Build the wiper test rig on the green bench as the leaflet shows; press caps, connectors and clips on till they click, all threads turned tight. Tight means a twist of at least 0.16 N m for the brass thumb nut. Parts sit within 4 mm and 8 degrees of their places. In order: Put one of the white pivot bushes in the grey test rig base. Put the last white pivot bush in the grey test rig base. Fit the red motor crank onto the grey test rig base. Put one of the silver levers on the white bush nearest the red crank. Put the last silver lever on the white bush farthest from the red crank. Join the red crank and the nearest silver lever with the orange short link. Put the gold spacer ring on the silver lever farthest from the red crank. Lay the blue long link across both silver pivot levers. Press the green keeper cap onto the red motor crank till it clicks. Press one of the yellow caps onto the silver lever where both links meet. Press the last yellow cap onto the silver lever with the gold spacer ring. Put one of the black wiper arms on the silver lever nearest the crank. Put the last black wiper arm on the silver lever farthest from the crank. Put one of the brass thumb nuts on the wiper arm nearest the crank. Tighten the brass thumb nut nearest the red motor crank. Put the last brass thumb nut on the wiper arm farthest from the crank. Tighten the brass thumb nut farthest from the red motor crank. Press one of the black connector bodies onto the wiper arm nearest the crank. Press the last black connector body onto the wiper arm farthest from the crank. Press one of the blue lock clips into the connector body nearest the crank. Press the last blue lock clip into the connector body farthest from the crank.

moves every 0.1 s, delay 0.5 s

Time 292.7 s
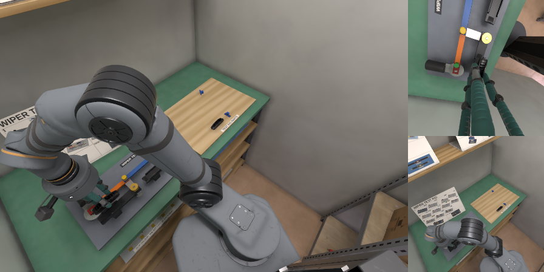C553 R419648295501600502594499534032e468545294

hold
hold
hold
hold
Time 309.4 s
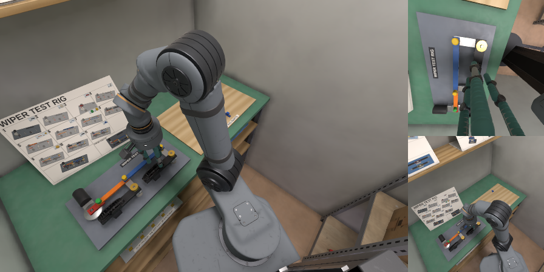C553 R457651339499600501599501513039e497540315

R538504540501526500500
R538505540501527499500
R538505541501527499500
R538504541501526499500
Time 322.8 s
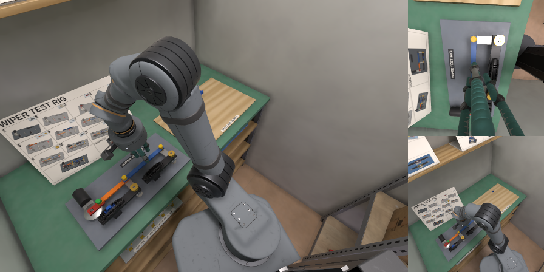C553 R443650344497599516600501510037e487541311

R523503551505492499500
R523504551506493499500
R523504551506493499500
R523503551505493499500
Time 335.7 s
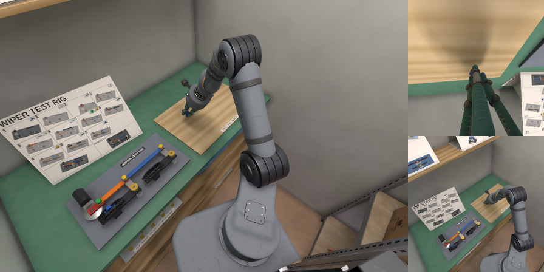C553 R478665413466589532503535406019e518556353

R494504481501484476500
R493504481501483474500
R494508486501487479500
R496512492501493488500
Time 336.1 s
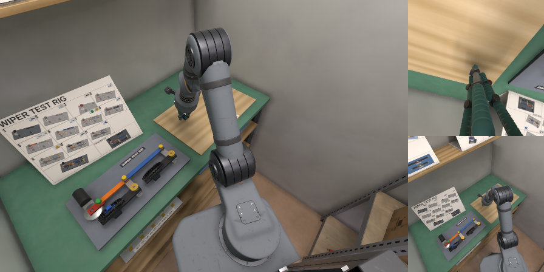C553 R474665405485594532532535412019e499552346

R499515496500498495500
R500513498
R499508499
R499503499500500500510
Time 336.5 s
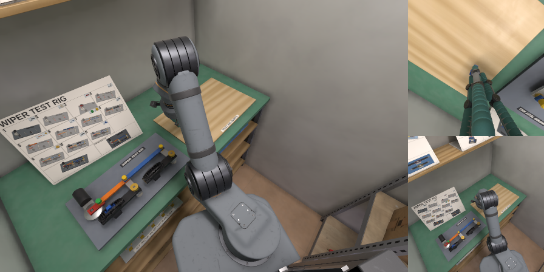C553 R471668398508594532560521423019e482554339

R500501500
hold
hold
hold
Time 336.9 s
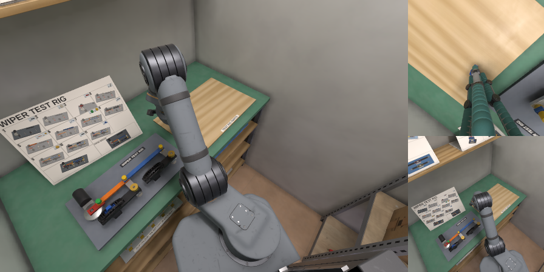C553 R470673396512594532563518424019e477557339

hold
R500494500
R501488500
R501485501499502501500
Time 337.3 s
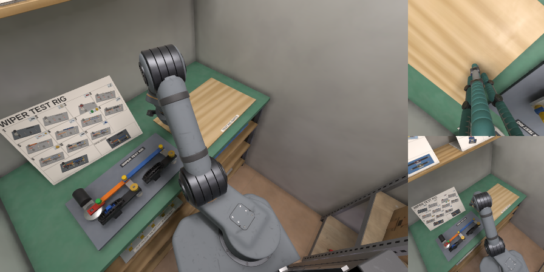C553 R470673396512594532563518424029e477557340

R502485501497506503500
R504489503492515507500
R504494503487523511500
R504497504484527512500
R504498505485525511500
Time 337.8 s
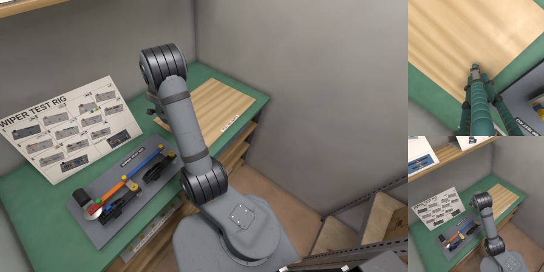C553 R471670396512594532563518424029e479556338

R504499504489519508500
R503501503493512504500
R501501501496506502500
hold
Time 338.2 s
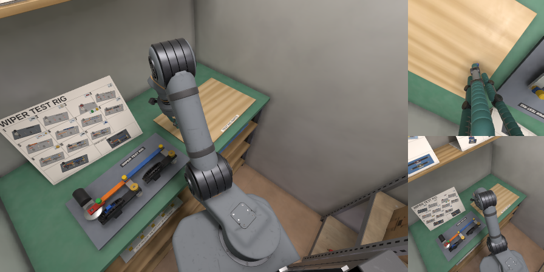C553 R472665397507598516539513409029e486556345

R501500500
hold
hold
hold
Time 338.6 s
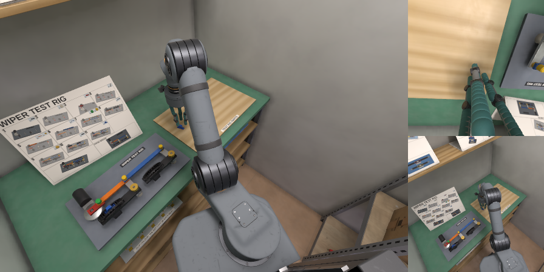C553 R474665399500600501515501401029e490559351

hold
R499507499501499499500
R499514499501498499500
R499516499
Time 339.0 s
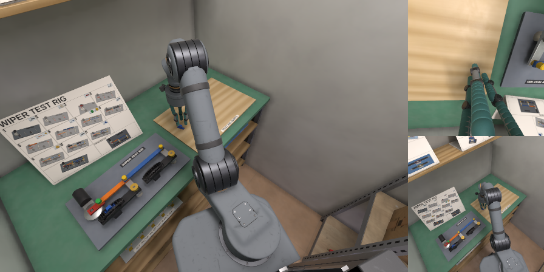C553 R474665399499600500514500401029e490560352

R499513500
R500508500
hold
hold
hold
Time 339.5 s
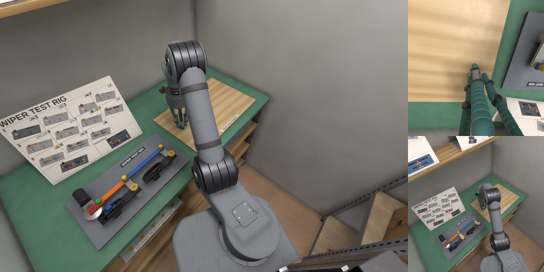C553 R474669399500600501515501401029e489561353

R500500500500500500471
hold
hold
hold
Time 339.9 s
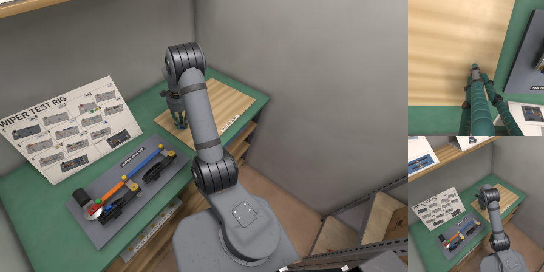C553 R474672398500600501515501401029e489562353

hold
hold
hold
hold
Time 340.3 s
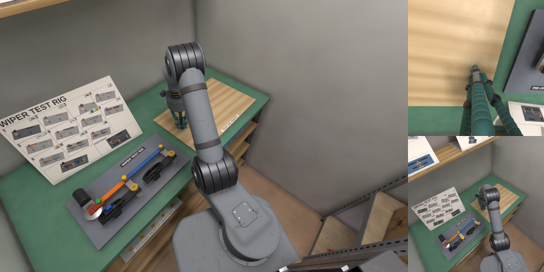C553 R474672398500600501515501401018e489562353

hold
hold
R499492500
R499483497500498500500
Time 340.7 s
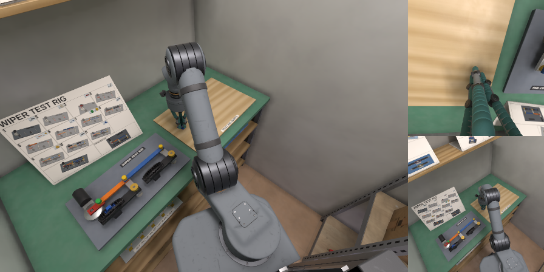C553 R474672398500600501515501401013e489562353

R496475486500491500500
R492472474501484499500
R488475461501478498500
R486481453500475498500
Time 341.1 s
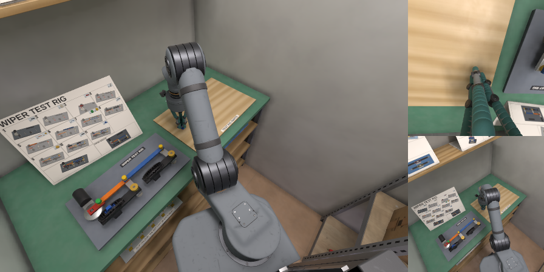C553 R473670398500600501515501401013e489562353

R484485450499474498500e499480463
R484485449499474498500
R484485449499474498500
R483485448499474498500
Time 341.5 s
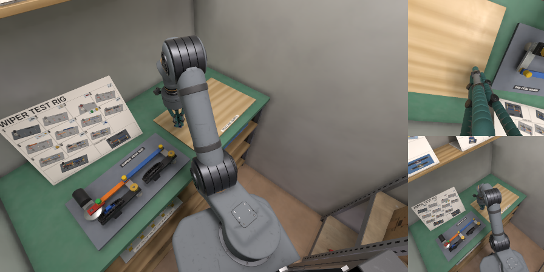C553 R470659388500600503536503407013e489552341

R483485449499474497500
R484485450499474497500
R484486450499475497500
R486488452499476498500
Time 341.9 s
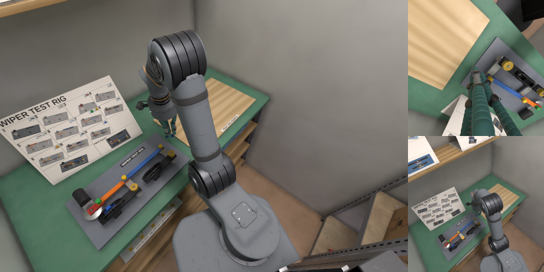C553 R463652366501600505569503428013e489544323

R488496461499480498500
R492505473498486498500
R495511486498492499500
R498513495
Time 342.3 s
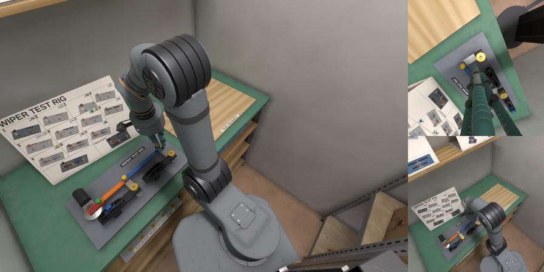C553 R456646344503600506592500460013e490540307

hold
R500502500
R500500500
hold
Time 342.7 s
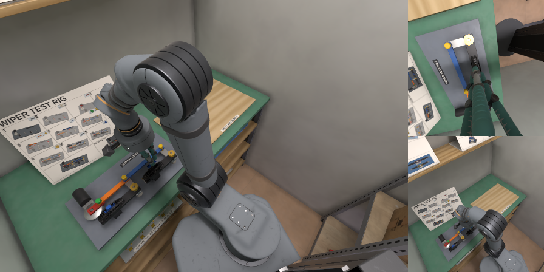C553 R452646332504600506598497481013e490539301

hold
hold
hold
R500504500501500500500
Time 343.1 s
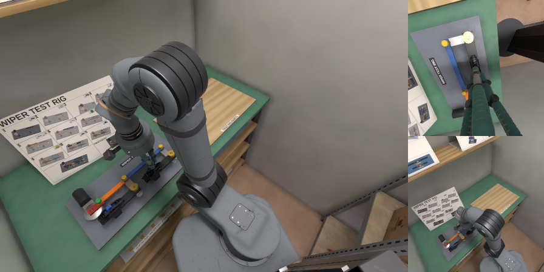C553 R452649331504600505598497482013e488539302

R500509500502500499500
R500510500
R500509500
R500505500
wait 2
